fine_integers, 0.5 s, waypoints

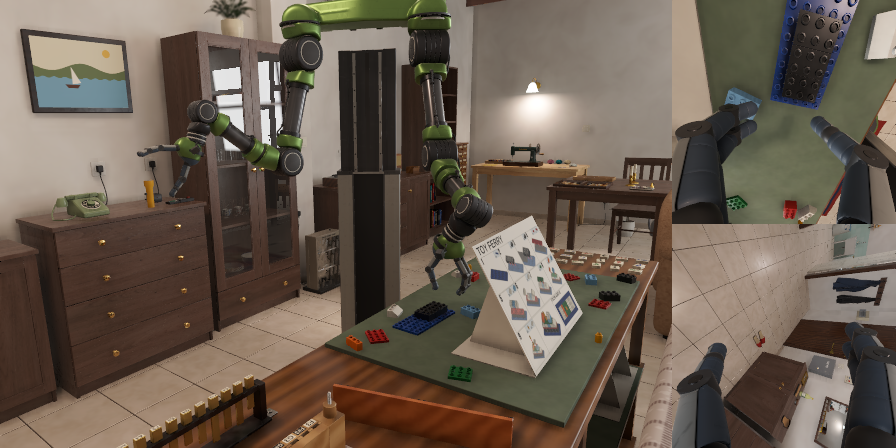R 468 -593 1216, 61 -60 -52, 36 -38 85, 126, tips 0 -75 146, 12 74 147, -12 74 147. L 502 261 886, 1 1 -100, -47 -88 -2, 59, tips 0 39 146, 12 -37 146, -12 -38 147. Base. Camera 1843 133 1350, -97 -14 -20, -13 99 -3
46756,-59308,121591,19973,8236,4764,12610,0,-7486,14558,1151,7368,14672,-1151,7367,14672,50236,26099,88635,-30331,7598,-145,5900,0,3880,14569,1151,-3680,14606,-1152,-3780,14691,0,0,0

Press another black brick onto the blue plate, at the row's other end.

46716,-59219,121631,19971,8233,4764,12610,0,-7483,14560,1152,7360,14675,-1151,7360,14675,40638,41046,99526,-30948,-2000,-633,5904,0,3874,14574,1152,-3717,14609,-1151,-3769,14698,9,1,-4
